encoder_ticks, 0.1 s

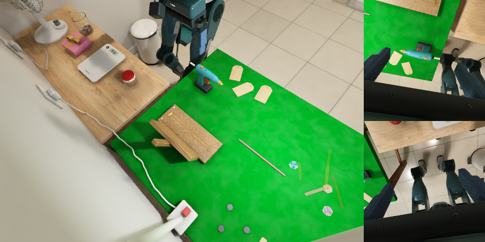R joints 99 13 -81 105 -79 99 -86, 352 19 355, 0 0 -100, 0 -100 0, 110. L joints -17 114 18 107 112 -83 23, 391 409 350, 0 0 -100, 0 -100 0, 110. Torso joints 441. Camera 665 723 704, -23 -36 -90, -70 70 -10
3169,2193,1132,3245,1150,3170,1070,110,1850,3350,2257,3263,3324,1105,2310,110,441

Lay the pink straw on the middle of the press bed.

3169,2193,1132,3244,1151,3170,1070,110,1853,3345,2253,3256,3321,1105,2312,110,441
